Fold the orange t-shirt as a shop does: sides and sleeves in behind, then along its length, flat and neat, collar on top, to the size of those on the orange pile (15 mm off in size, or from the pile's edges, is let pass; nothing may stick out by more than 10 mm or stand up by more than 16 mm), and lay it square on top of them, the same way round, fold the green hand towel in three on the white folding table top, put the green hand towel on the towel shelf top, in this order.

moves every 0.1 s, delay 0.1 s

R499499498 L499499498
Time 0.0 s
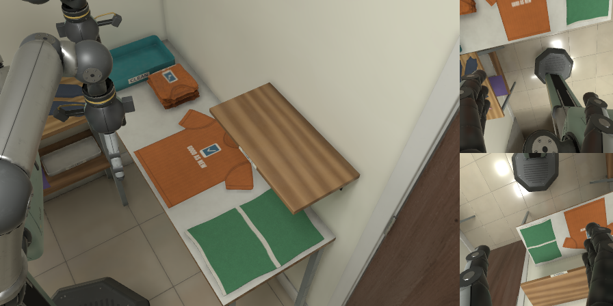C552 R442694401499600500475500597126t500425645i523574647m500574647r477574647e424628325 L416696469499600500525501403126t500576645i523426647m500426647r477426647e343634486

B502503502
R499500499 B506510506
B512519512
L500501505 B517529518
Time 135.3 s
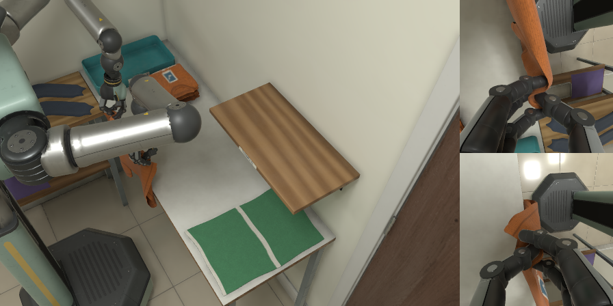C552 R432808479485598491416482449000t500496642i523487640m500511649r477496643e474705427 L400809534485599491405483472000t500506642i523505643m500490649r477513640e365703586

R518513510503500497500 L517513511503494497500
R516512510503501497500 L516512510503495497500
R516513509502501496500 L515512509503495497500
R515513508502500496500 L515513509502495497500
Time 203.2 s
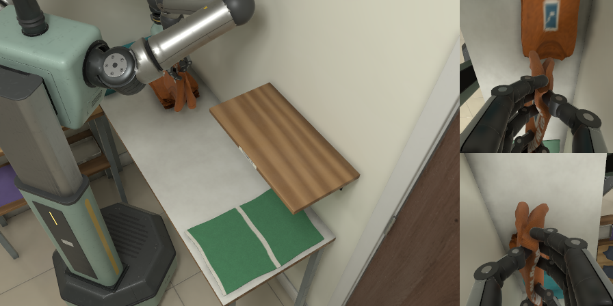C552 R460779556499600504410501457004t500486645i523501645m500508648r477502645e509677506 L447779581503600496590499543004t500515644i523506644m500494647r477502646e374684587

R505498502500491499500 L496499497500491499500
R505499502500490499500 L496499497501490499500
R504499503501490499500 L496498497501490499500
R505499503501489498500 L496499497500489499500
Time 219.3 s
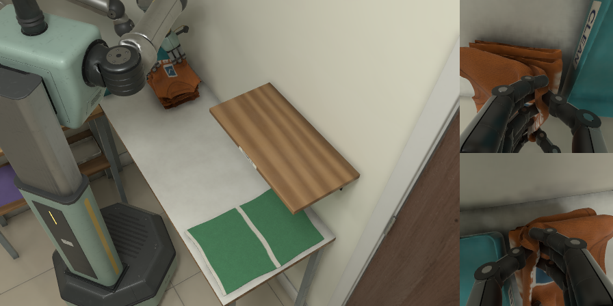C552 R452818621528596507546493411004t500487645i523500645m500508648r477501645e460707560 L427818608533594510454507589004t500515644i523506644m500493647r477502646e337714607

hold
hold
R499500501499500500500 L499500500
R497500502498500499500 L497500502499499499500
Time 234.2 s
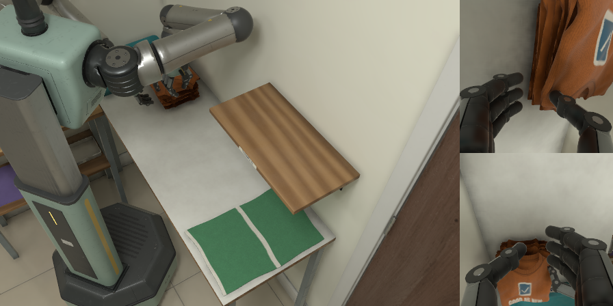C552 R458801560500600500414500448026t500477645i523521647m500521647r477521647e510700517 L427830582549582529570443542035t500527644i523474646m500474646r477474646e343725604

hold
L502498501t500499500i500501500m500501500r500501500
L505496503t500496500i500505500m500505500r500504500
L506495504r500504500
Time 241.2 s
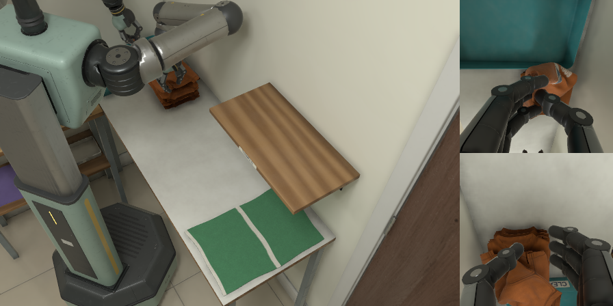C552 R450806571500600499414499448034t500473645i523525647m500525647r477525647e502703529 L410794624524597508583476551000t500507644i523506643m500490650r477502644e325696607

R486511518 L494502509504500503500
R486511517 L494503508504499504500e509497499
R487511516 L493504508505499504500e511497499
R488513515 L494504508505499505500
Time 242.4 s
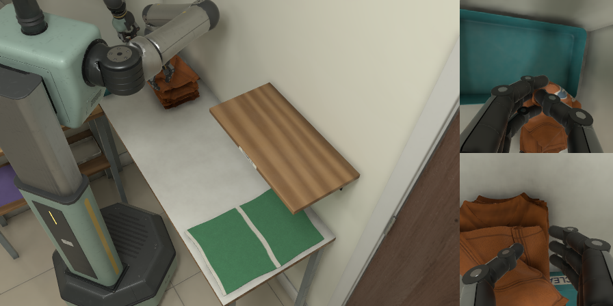C552 R437821590499600499414499448034t500473645i523525647m500525647r477525647e485712547 L404800635509596525585480549000t500507644i523506643m500490650r477502644e333695606

hold
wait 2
R500499499
R501499499
hold
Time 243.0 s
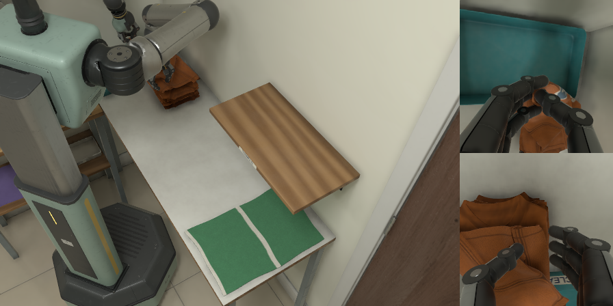C552 R437821589499600499414499448034t500473645i523525647m500525647r477525647e485712547 L404800635509596525585480549000t500507644i523506643m500490650r477502644e333695606

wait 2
R499500498
R498502498
R498504498
R498505499
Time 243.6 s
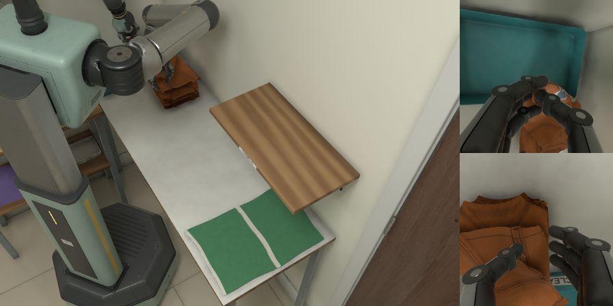C552 R437821589499600499414499448034t500473645i523525647m500525647r477525647e485713547 L404800635509596525585480549000t500507644i523506643m500490650r477502644e333695606

R498505499
R498505499
R499504499
R499504499
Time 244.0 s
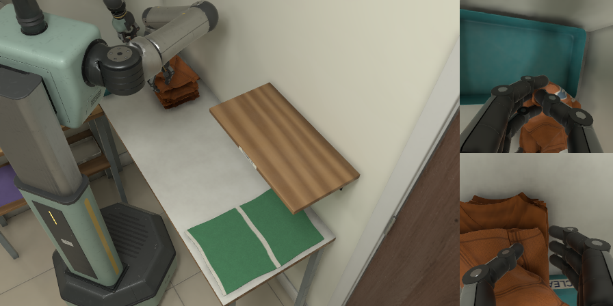C552 R436824589499600499414499448034t500473645i523525647m500525647r477525647e485714547 L404800635509596525585480549000t500507644i523506643m500490650r477502644e333695606

R499504499
R500505499
R500505499
R500505498
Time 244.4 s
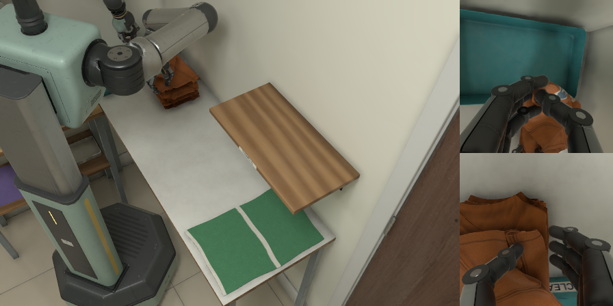C552 R436826589499600499414499448034t500473645i523525647m500525647r477525647e484716547 L404800635509596525585480549000t500507644i523506643m500490650r477502644e333695606

R500505498
R500505499
R500505499
R500498498
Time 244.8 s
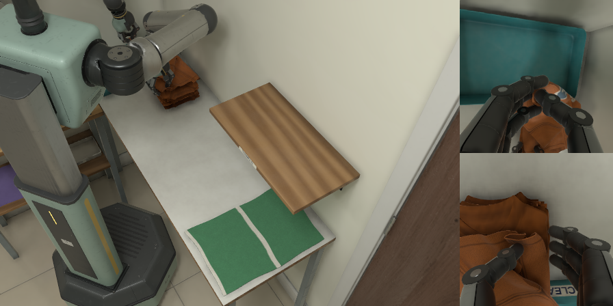C552 R436828589499600499414499448034t500474644i523525647m500525647r477525647e484717547 L404800635509596525585479549000t500507644i523506643m500490650r477502644e333695606

Rt500499501
R500500499
hold
hold
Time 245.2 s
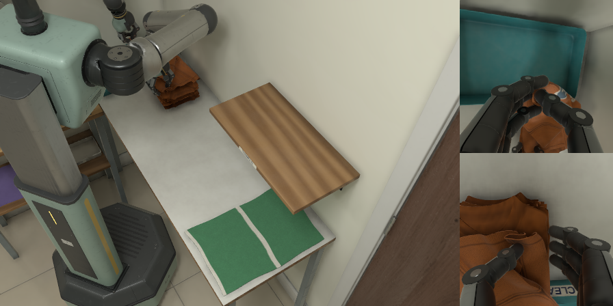C552 R436828589499600499414499448034t500474645i523525647m500525647r477525647e484717547 L404800635509596525585480549000t500507644i523506643m500490650r477502644e333695606

hold
Ri500499500m500498500r500498500
R501500500t500504500i500495500m500495500r500495500
R503500502t500505500m500494500r500494500
R504500502t500505500i500495500m500494500r500494500
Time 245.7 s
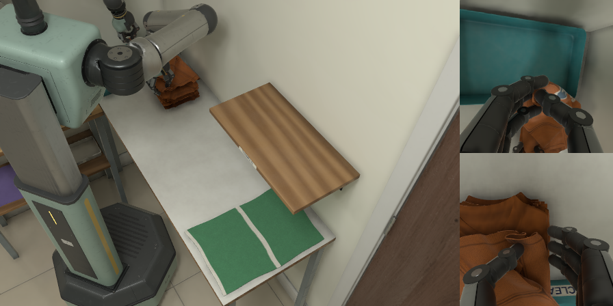C552 R436828589499600499414499448029t500475645i523522647m500522647r477522647e484717547 L404800635509596525585479549000t500507644i523506643m500490650r477502644e333695606

R504499502t500505500i500495500m500494500r500494500
R504500501t500504501i500495500m500494500r500494500
R503500501t500504501i500495500m500494500r500494500
R503500501t500504501i500494500m500494500r500494500
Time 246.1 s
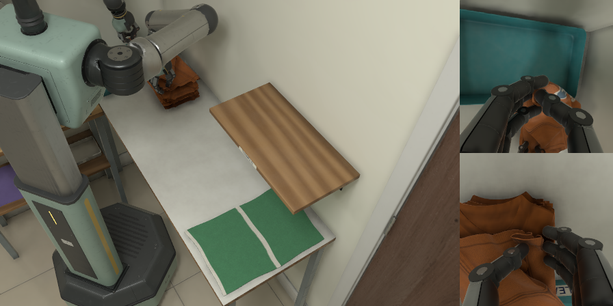C552 R438828590499600499414499448018t500481645i523517647m500516647r477516647e484717547 L404800635509596525585479549000t500507644i523506643m500490650r477502644e333695606

R503500501t500505500i500494500m500494500r500494500
R502501500t500505500i500494500m500493500r500494500
R502501500t500505500i500494500m500493499r500493499
R501500500t500505500i500494500m500493499r500493499
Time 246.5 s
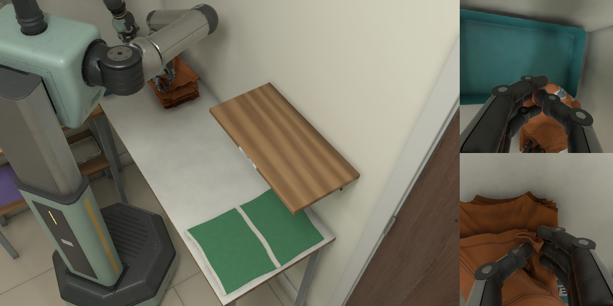C552 R439828591499600499414499448005t500487645i523510647m500509648r477509647e485717547 L404800635509596525585479549000t500507644i523506643m500490650r477502644e333695606

Rt500505500i500494500m500492499r500494500
Rt500505500i500494500r500495500
Rt500502499i500498499m500495498r500499499
Rt500509496i500496498m500491496r500495498
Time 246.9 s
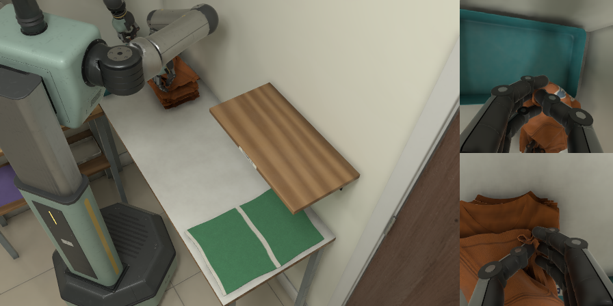C552 R440828591499600499414499448000t500489646i523503647m500507649r477503647e485716547 L404800635509596525585479549000t500507644i523506643m500490650r477502644e333695606

Rt500515493i500493497m500488495r500493497
Rt500518491i500492496m500486494r500491496
Rt500517492i500494497
R499500498m500486494r500496498
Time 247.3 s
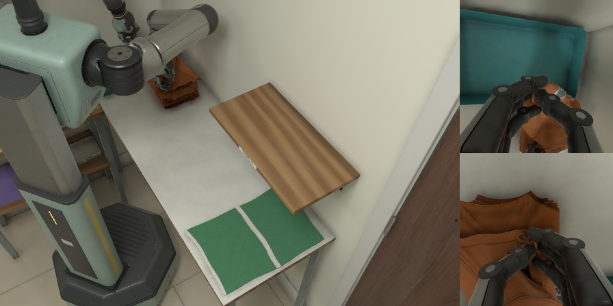C552 R440828591499600499414499448000t500490645i523497644m500508648r477497644e485717547 L404800635509596525585480549000t500507644i523506643m500490650r477502644e333695606

Ri500499500
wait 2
R500494498 L500497498
R500487496 L500495498
R500482495 L500494497499500499500
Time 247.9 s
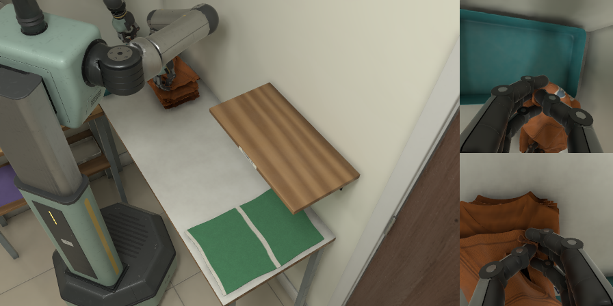C552 R440828591499600499414499448000t500491645i523495643m500508649r477496644e485716546 L404800635509596525585480549000t500507644i523506643m500490650r477502644e333694606

R500479494 L500493497
R500478493501500500500 L501492496498500500500
R501478491 L501492495497500500500
R502476489 L502491494497500500500
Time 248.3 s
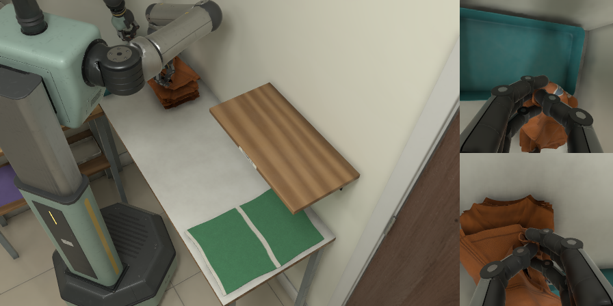C552 R440819589499600500414499448000t500493644i523495643m500510649r477495643e488711544 L404797634509597524585480549000t500507644i523506643m500490650r477502644e332693606

R502476486 L501490493497500501500
R503476483 L502489492497500501500
R503476481 L503489492497500501500
R502476481e509484490 L502489492496500501500
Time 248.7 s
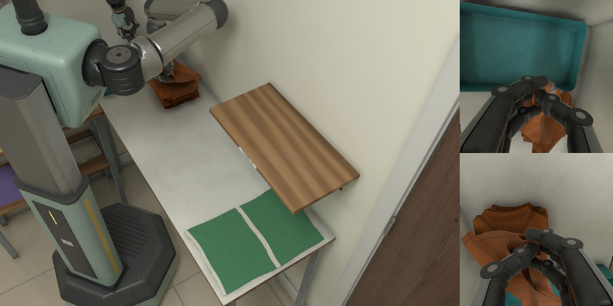C552 R441810584499600500414499448000t500494644i523495643m500510649r477495643e493706540 L405794632508598520585483550000t500507644i523506643m500490650r477502644e333691606

R502477481e505478492 L502490492496500501500
R501477482e504475492 L501491492497500501500
R501478482e504478491 L501491492498500501500
R500479482e503479491 L501492491498501501500
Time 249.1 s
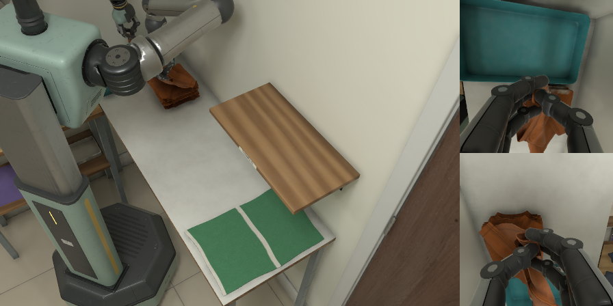C552 R442798576499600501414500448000t500494644i523495643m500511650r477495643e497696535 L406789628507599514585487551000t500507644i523506643m500490650r477502644e334689605

R500480483e502478491 L501493492498501501500
R499482484e501481492 L501493492498500501500
R499484484e503489492 L501494492498500501500
R499486486 L500496493
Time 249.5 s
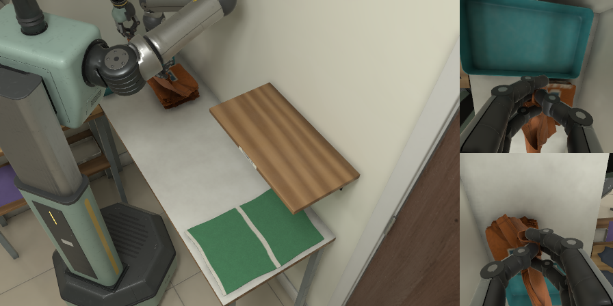C552 R442790569499600500414500448000t500494644i523495643m500511650r477495643e498687531 L407786625505599511585490551000t500507644i523506643m500490650r477502643e335687605

R499489489 L500496495499500500500
R499494493 L500497497
L499499498
R499499499
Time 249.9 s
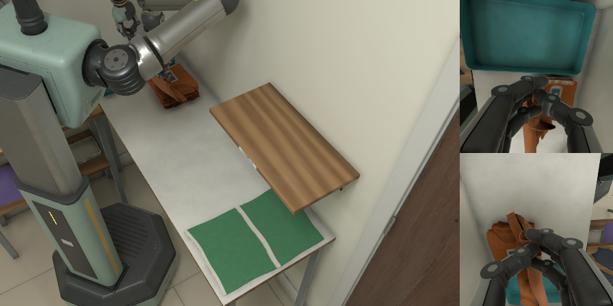C552 R442786564499600500414499448000t500494644i523495643m500511650r477495643e500685528 L407785623505599509586491551000t500507644i523506643m500490650r477503643e335686604

hold
L499499499
hold
hold
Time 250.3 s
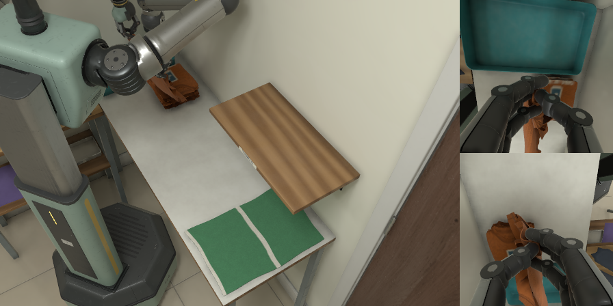C552 R442785564499600500414499448000t500494644i523495643m500511650r477495643e500685528 L407785623505599509586491551000t500507644i523506643m500490650r477503643e335686604

hold
L499499499
hold
hold
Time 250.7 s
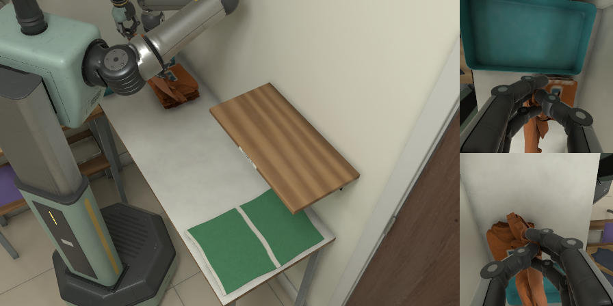C552 R442785564499600500414499448000t500494644i523495643m500511650r477495643e500685528 L407785623505599509586491551000t500507644i523506643m500490650r477503643e335686604

hold
hold
hold
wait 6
R500492499500499499500 L498492498500499500500
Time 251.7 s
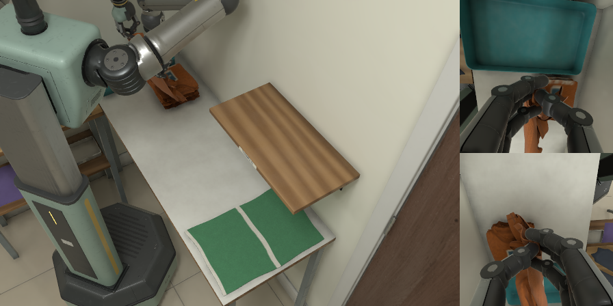C552 R442785564499600500414499448000t500494644i523495643m500511650r477495643e500685528 L407785623505599509586491551000t500507644i523506643m500490650r477503643e335686604

R500485498500498499500 L497485497499497501500
R499480498500497500500e497482494 L495480496499497501500
R499479497500497500500e496476492 L494478495499497501500
R500478498500496500500e496479492 L493477494499496501500
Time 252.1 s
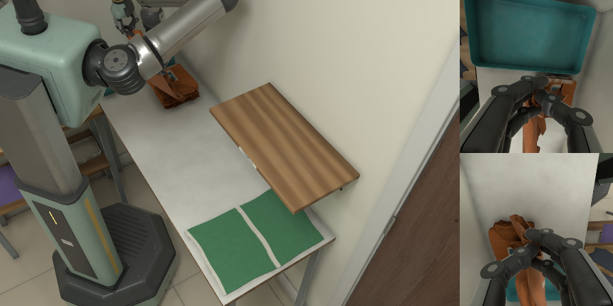C552 R442782564500600500416500447000t500494644i523495643m500511650r477495643e499680526 L406781622504600509584492553000t500507644i523506643m500490650r477503643e334684604

R499478499500496500500 L492477494499496500500e497481494
R499478499500495500500 L491478493499495501500e495477492
R500478499500494500500 L489478491499494501500e494481493
R500479499500492500500 L487479488499492501500e493480492
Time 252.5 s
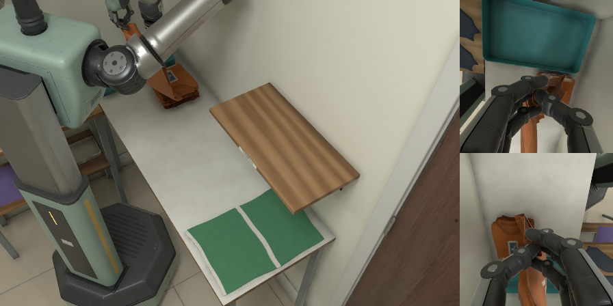C552 R442771564499600500420500441000t500495644i523495643m500511650r477495643e498673522 L403771620502600508580494559000t500507644i523506643m500490650r477503643e331676601

R499480500499490500500e494483494 L484479486500490501500e491480491
R498481501499489500500e491479494 L481480484500489502500e489482492
R498481502500489499500e492483495 L479482483499489502500e488480490
R498484502500489500500e495490497 L479485482499489501500e487483491
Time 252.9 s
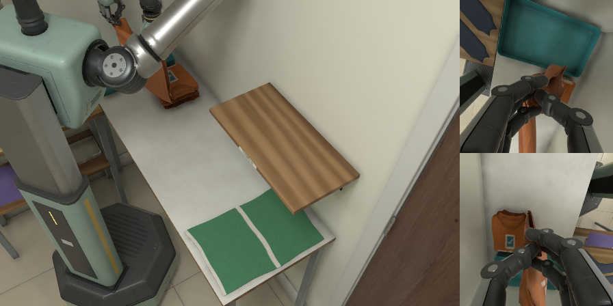C552 R442762564499600500429499430000t500495644i523495643m500511650r477495643e496665519 L396762614499600507571495570000t500507644i523506643m500490650r477503643e326667598

R498488502500489500500 L480488481499489501500e485490494
R499490503500489500500 L480490481499489501500e485490493
R498493503500489500500 L481492482500489500500e486488491
R498494503500489500500 L482493482500489500500e485491492
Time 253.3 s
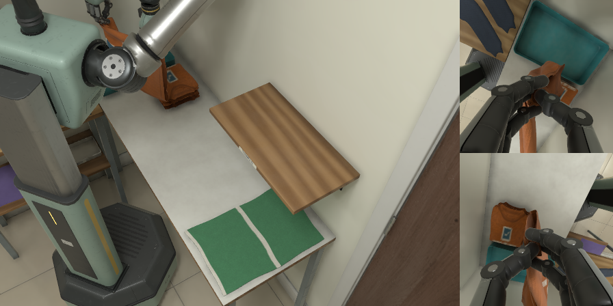C552 R442757566499600499442499419000t500495644i523495643m500511650r477495643e495661517 L387756606497600506558497581000t500507644i523506643m500490650r477503643e319661594

R498494502501490500500 L482494482500490500500e484496495
R498495502501491500500 L484496482500491500500e485499497
R498497502500492500500 L486497484500492499500e486500498
R499498502500493499500 L487498485500492500500
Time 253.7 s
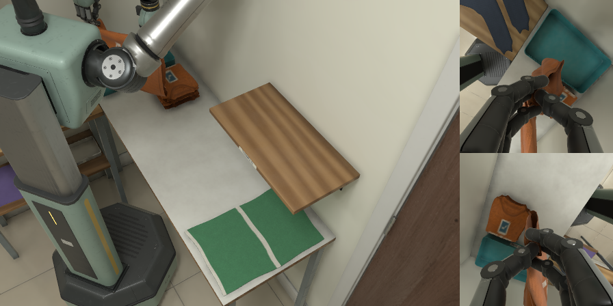C552 R441754567499600500455500411000t500495644i523495643m500511650r477495643e494660517 L379754599496600507545496589000t500506644i523506643m500490650r477503643e311658591

R499499502500494499500 L489498488500494500500
R499499501500496500500 L493499493499497500500
hold
hold
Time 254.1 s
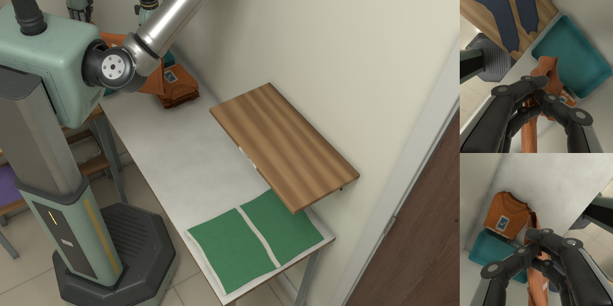C552 R441754569500600500463500407000t500495644i523495643m500511650r477495643e492659518 L375754595496600506537496593000t500506644i523506643m500490650r477503643e307658590

hold
hold
hold
hold
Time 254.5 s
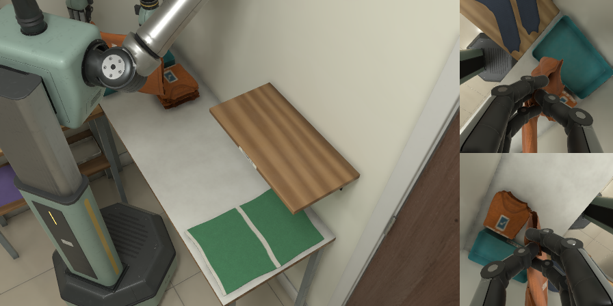C552 R441754569499600500463500407000t500495644i523495643m500511650r477495643e493659518 L375754595496600506537496593000t500506644i523506643m500490650r477503643e307658590

hold
B499500496
B495500487
L500499498 B489500475
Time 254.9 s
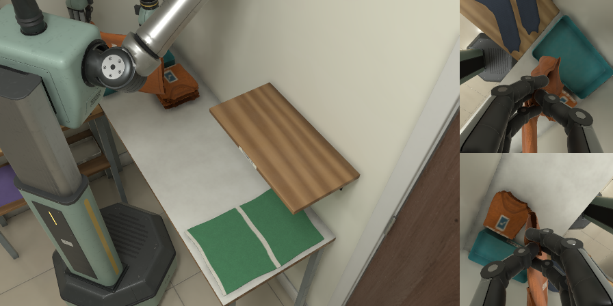C552 R441754568500600500463500407000t500495644i523495643m500511650r477495643e493659518 L375754595496600506537496593000t500506644i523506643m500490650r477503643e307658590

L500498496501500500500 B483500462
B479500451
B475500441
B472501435
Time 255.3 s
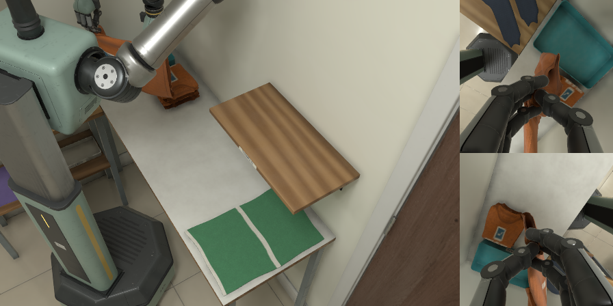C552 R447754554500600500453500412000t500495644i523495643m500511650r477495643e493659498 L384754588497600506547496588000t500506644i523506643m500490650r477503643e316658591

B469501428
L499500500 B468501424
B468501425
B469501426
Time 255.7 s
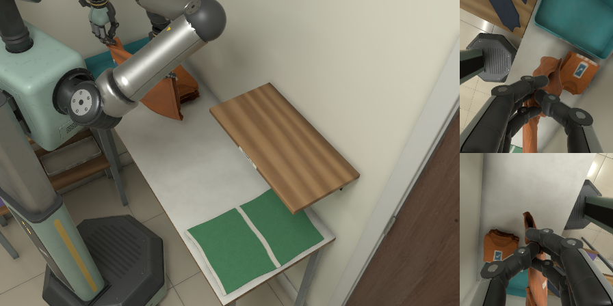C552 R455754525499600500436500423000t500495644i523495643m500511650r477495643e488659461 L401754571498600507565496576000t500506644i523506643m500490650r477503643e335658588

B471501430
B472501434
B475501442
B480501453
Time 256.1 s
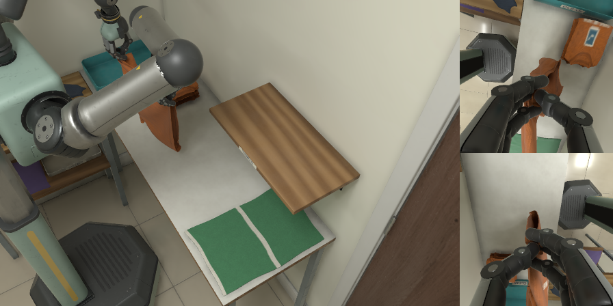C552 R457754494499600500421500439000t500495644i523495643m500511650r477495643e475659424 L413754550500600507579496561000t500506644i523506643m500490650r477503643e353658582

B485500465
B490500477
B496500489
hold
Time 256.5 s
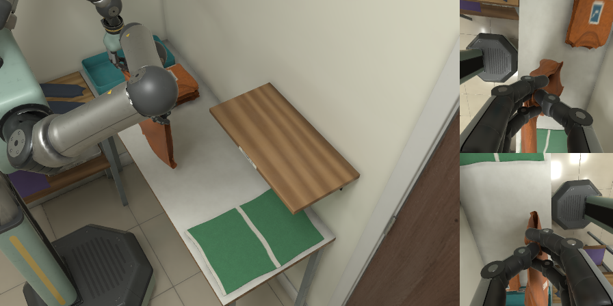C552 R454754478500600500414500448000t500495643i523495643m500511650r477495643e465660407 L417754539501600507586496551000t500506644i523506643m500490650r477503643e361658577

hold
hold
hold
hold
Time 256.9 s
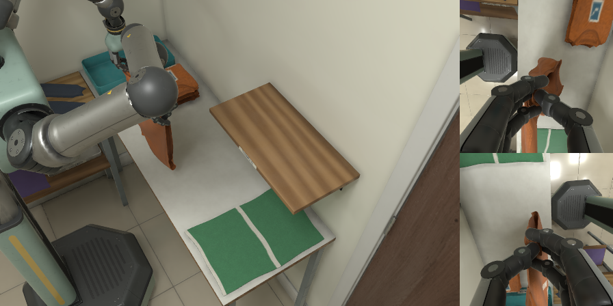C552 R455754478499600500414499449000t500495643i523495643m500511650r477495643e464659406 L418754539500600507586496551000t500506644i523506643m500490650r477503643e362658577

hold
hold
hold
hold
